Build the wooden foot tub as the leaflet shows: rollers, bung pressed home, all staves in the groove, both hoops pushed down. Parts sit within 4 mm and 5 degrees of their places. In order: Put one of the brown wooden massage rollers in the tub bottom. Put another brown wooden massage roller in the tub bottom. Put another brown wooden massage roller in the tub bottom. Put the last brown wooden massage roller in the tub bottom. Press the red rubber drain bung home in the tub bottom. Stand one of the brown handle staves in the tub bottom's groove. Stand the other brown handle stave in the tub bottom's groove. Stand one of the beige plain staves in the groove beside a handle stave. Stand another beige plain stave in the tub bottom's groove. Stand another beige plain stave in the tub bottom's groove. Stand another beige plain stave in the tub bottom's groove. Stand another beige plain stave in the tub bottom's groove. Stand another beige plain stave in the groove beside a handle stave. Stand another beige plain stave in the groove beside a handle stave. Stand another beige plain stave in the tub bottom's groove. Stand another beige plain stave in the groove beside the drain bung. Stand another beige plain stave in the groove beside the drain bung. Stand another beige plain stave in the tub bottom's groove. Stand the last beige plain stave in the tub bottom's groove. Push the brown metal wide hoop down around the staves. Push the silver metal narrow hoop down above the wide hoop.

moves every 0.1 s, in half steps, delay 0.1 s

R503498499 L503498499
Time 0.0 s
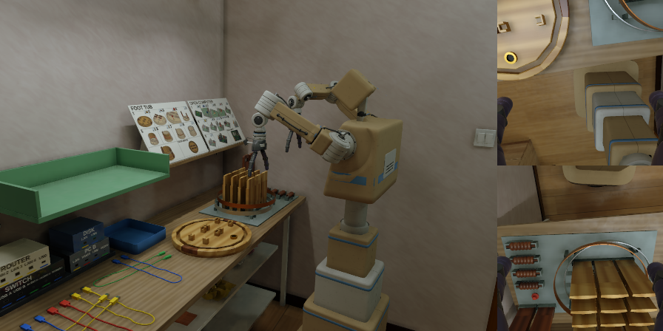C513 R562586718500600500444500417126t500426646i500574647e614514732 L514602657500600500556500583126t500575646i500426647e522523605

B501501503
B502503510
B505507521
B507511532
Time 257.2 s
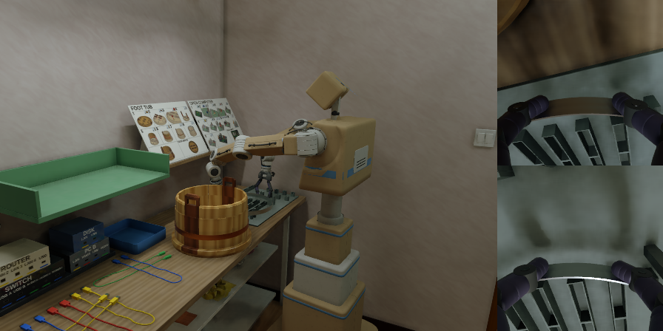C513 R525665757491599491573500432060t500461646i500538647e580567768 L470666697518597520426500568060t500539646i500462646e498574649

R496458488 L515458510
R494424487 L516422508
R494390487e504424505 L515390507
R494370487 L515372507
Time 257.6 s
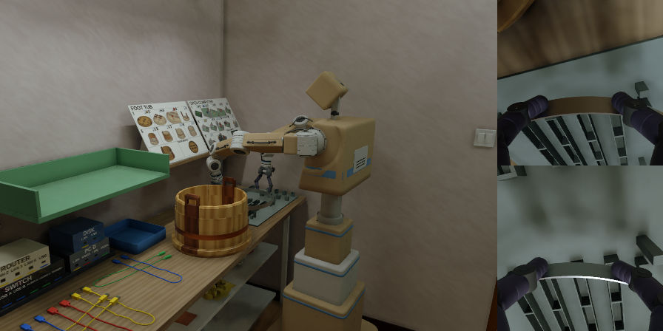C513 R525653757491599491573500432060t500461646i500538647e581558770 L470653697517597519426499568061t500539646i500461646e495564644

R494356487 L515358507i500501501
R496358488t500501500 L517358506
R492356490495498504500 L516356505503500495500
R488364490490496508500 L515362503503498495500
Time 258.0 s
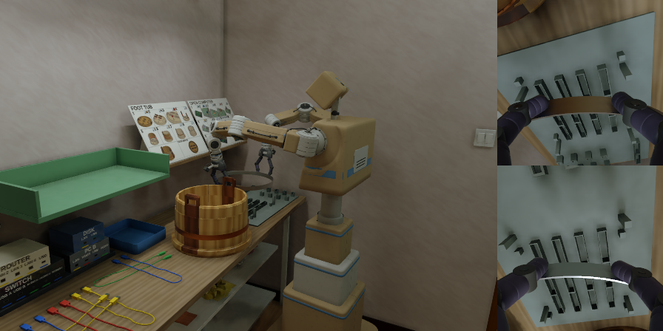C513 R525624758490599491573501432060t500461646i500538647e585540770 L470625697517597520426499567061t500539646i500462647e495546641

R480382494482490513500 L514380497503492495500i500501500
R472400499476486518500 L514400493503488495500e519442493
R477438495481490514500 L515440495
R488472490 L515474503t500499499
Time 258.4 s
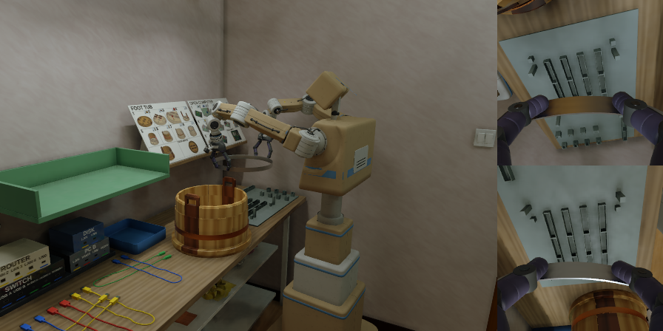C513 R521606759483596479578500437061t500461646i500538647e590532771 L470606694517596522422499563061t500539647i500462647e498534638

Li500501500
R496494488498500503500
L513496509504500498500
Ri500499500 Lt500498500
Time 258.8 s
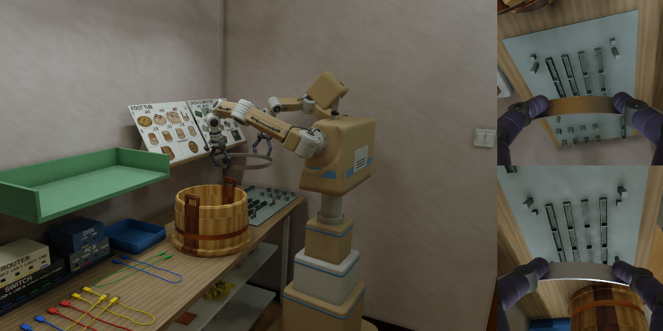C513 R521605759483596478578500438061t500461646i500539647e590532771 L470605694517596522422500563061t500539646i500462647e498534638

hold
hold
R496496488t500501499 B499505502
B497515506
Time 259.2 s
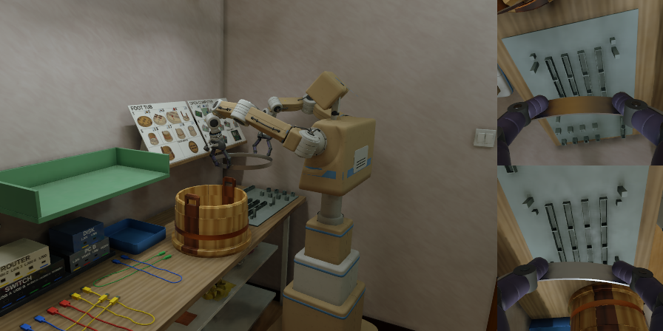C513 R521605758483596478578500438061t500461646i500539646e589532770 L470605694517596522422500562061t500539646i500461647e498534637

Ri500498500 B494526510
Rt500501500 L510496499 B492536514
Li500502500 B490545518
B488553522
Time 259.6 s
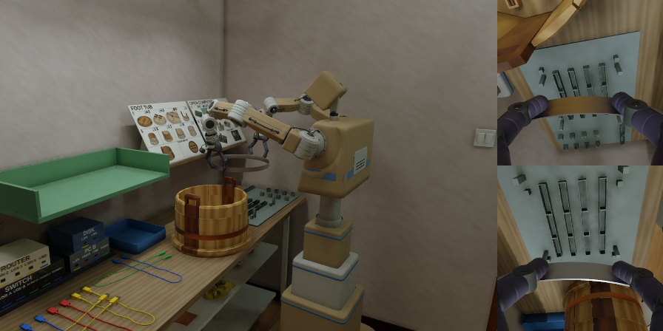C513 R514605745484596478580500440061t500461645i500539646e583532761 L464605679517596523420500560061t500539646i500461647e495534626

B487559524
Lt500498501 B486563525
Rt500501501 B486564526
Ri500497500 B486564526
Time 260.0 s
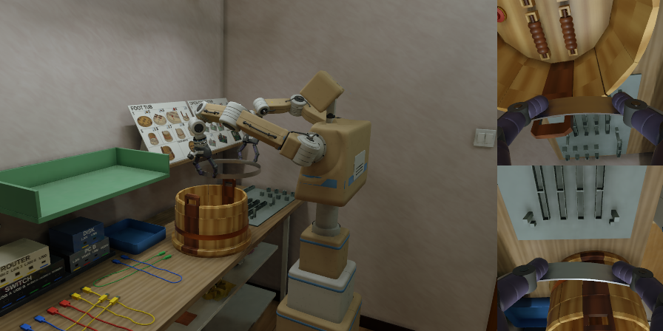C513 R499605715485596477584500446061t500461646i500539646e568532737 L455605645515596524416500554061t500539646i500462647e489534596

Lt500498500 B486560525
B487556523
Li500503500 B489549520
B491541516
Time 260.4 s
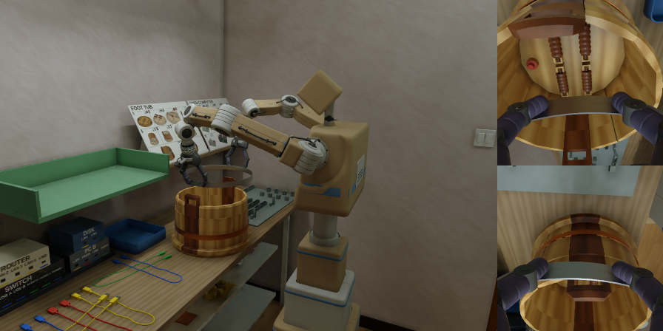C513 R485605680487596476588500452061t500461646i500539646e551532705 L446605607513596525412500548061t500539647i500461647e484534558

Ri500497501 Lt500498499 B493533513
B495522509
B497511505
Ri500497500
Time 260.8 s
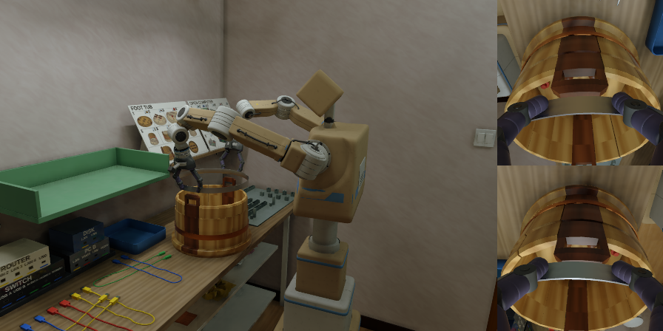C513 R481605667488596475589500455060t500461646i500538647e547532695 L444605594513596526411500545061t500539646i500461647e484534546

hold
hold
hold
Rt500501499 Li500504500
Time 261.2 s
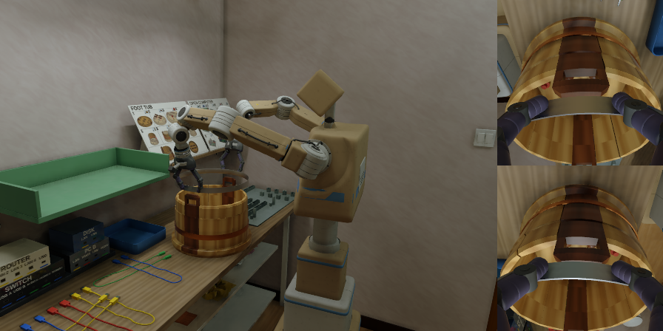C513 R481605668488596475589500455060t500461646i500538647e546532694 L445605594513596525411500545061t500539646i500461647e484534545

hold
hold
Rt500502500
Ri500497499
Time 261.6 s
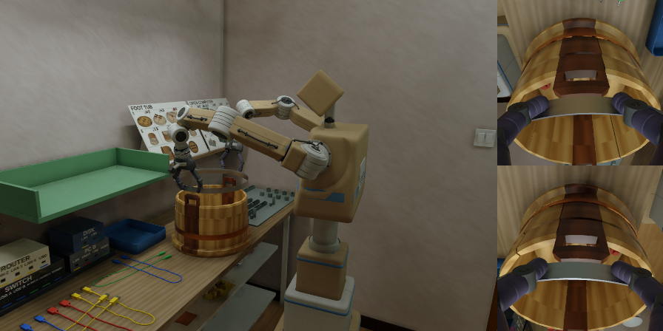C513 R481605668488596475589500455060t500461646i500538647e546532694 L445605594512596525411500545061t500539646i500462647e484534545

Lt500497500
R498502485 L512502510
R500520486 L512522510
R499540487 L511544512
R499558487 L511562512504500498500
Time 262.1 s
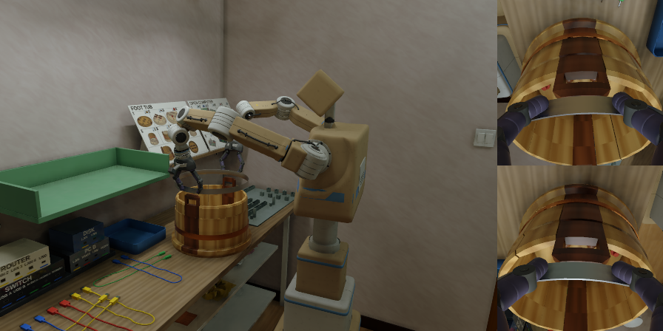C513 R482609668488596475589500455061t500461646i500538646e546535695 L445609594513596525411500545061t500539646i500462647e482537544

R497566486t500502500 L511568512
R497566486i500496500 L511566512
R499560487 L511560512i500504500
R499550487i500496501 L513550513
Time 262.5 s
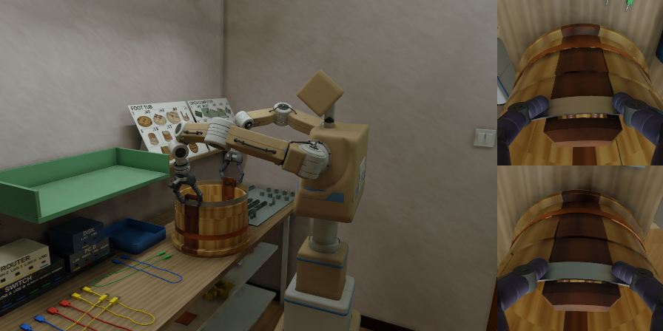C513 R481621668488596475589500455060t500461646i500538646e544541697 L445622594513596525411500545061t500539646i500462647e480543542

R499540487 L511542512
R497526486 L511528512
R497516486 L511518512
R497508486 L511508512
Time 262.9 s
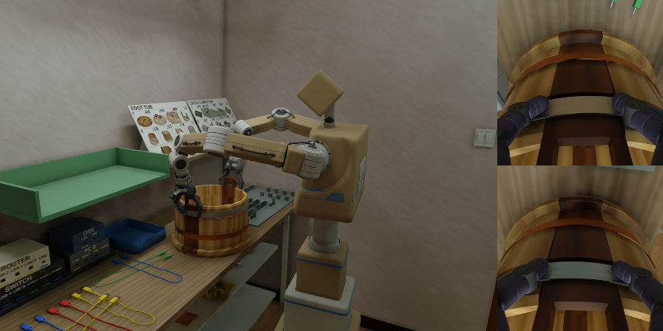C513 R482631668488596475589499455060t500461646i500538647e543547698 L445632594513596526411500545061t500539646i500462647e479550541

R497504486 L511504512
Lt500496501
R497502486t500503501 Li500504500
hold
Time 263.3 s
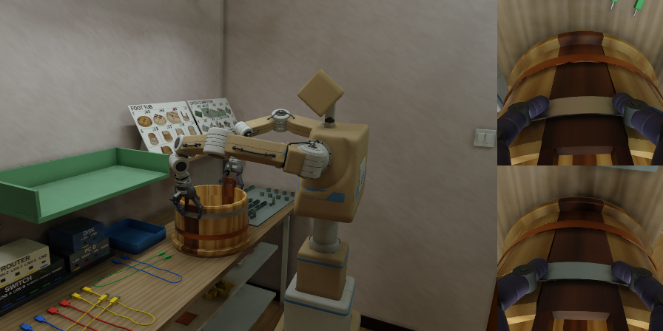C513 R482632668488596475589500455060t500462647i500538647e543548698 L445632594513596526411500545061t500539647i500462646e479550541

Lt500496500
hold
Ri500496500
R499500487t500492499i500506500 L511502509t500507500i500495501
R502498494t500478499i500520500 L507500504t500520499i500481500
R505494503t500475499i500524500 L503496495t500523499i500477500
R514488516t500480498i500521499 L496488483t500520498i500479499
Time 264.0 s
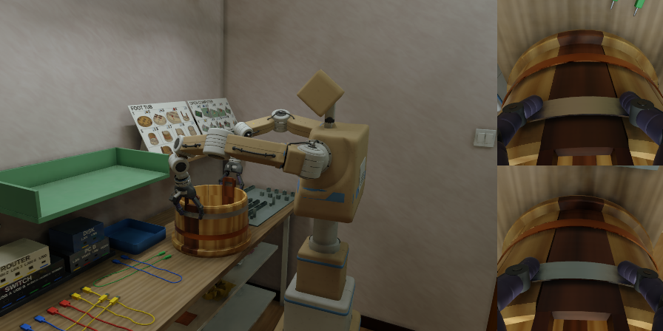C513 R481632668487596474589500455095t500443646i500554647e543548699 L445633594514595527411500545093t500556646i500446647e478550541

R516472520t500496499i500507499 L495474478t500506499i500493499
R512446515t500504501i500499500 L498446485t500498500i500501499
R510420506i500496500 L504418491t500495501i500504500
R511398502 L507396493
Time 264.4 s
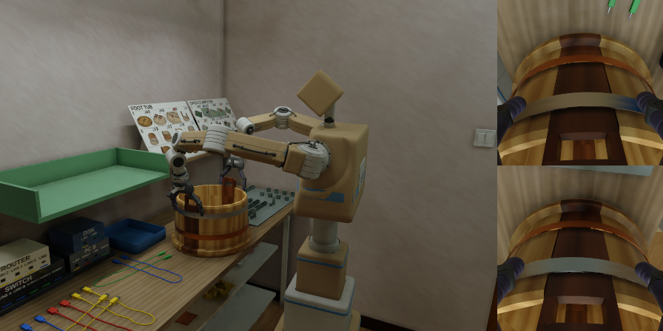C513 R483622671486596474589500455103t500440646i500560647e547542701 L443622591513595527411500545103t500560646i500441646e480544539

R521394497t500501500i500498500 L518394490
R542406486 L542406482e520440472
R567422474 L568422472e521444437
R590436463 L591436461e526450415
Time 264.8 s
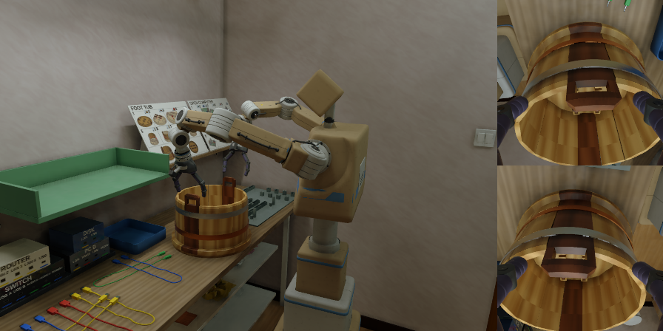C513 R491603668486596474589501455101t500441646i500558646e554531704 L450603587513595527411499545101t500559646i500442647e484531531

R597448460e550468530 L598448458e528464416
R589456465 L591458461e526476429
R567468474 L568470472e521484456
R535484487 L535484487
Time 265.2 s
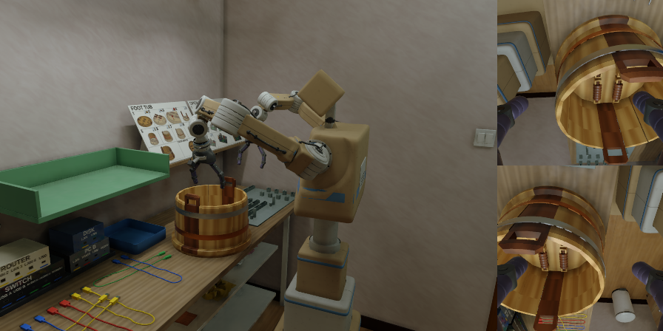C513 R507594662486596475589501454101t500441646i500558647e562526709 L466595580512595527411499545101t500559646i500442647e488526517

hold
hold
hold
R506498499
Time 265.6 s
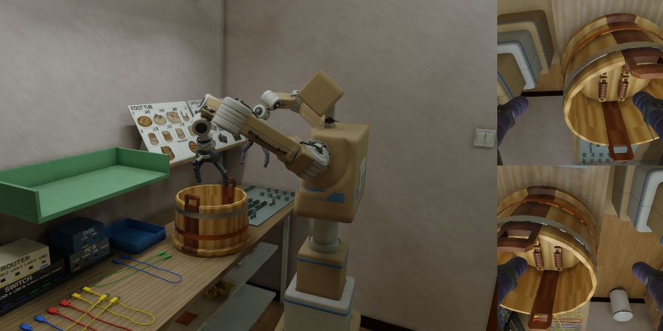C513 R509594661487596474589500455101t500441646i500558647e564525710 L468594580514595527411500545101t500559646i500442647e490525514

hold
hold
hold
hold
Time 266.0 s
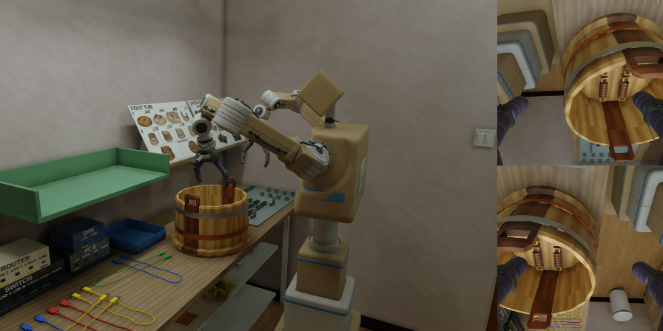C513 R509594661487596474589500455101t500441646i500558647e564525710 L468594579514595527411500545101t500559646i500442647e490525514

hold
hold
hold
hold
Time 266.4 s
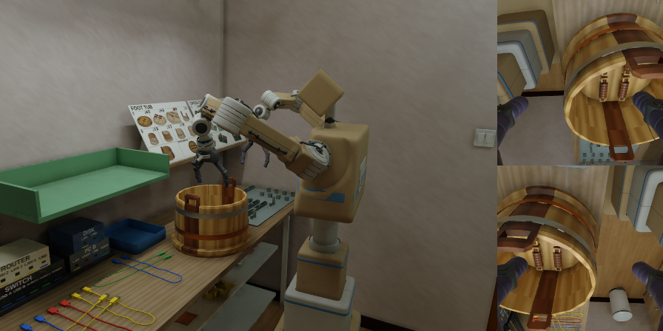C513 R509594661487596474589500455101t500441646i500558647e564525710 L468594579514595527411500545101t500559646i500442647e490525514

hold
hold
hold
hold
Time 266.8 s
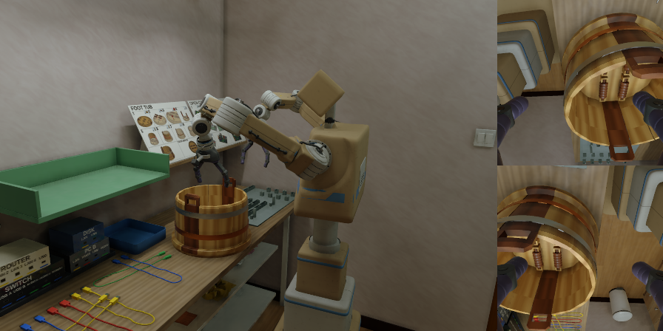C513 R509594661487596474589500455101t500441646i500558647e564525710 L468594579514595527411500545101t500559646i500442647e490525514

done
